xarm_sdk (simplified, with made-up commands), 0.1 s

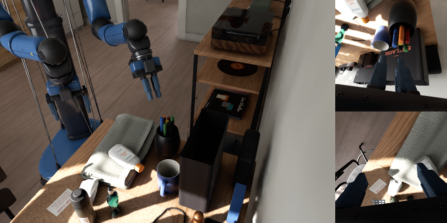R 571 47 222, 0 0 -100, 0 100 0, 94. L 640 319 260, 58 5 -81, -9 100 0, 20. Camera 1312 104 762, -72 28 -63, 37 93 -1
right.set_servo_cartesian([571.2, 47.3, 222.4, -180.0, 0.0, -180.0])
right.set_gripper_position(850)
left.set_servo_cartesian([640.3, 318.6, 260.1, -179.8, 35.8, -175.0])
left.set_gripper_position(179)

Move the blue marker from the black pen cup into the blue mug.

right.set_servo_cartesian([571.5, 47.4, 202.6, -180.0, 0.0, -180.0])
left.set_servo_cartesian([640.6, 318.7, 260.8, -179.9, 35.8, -175.0])
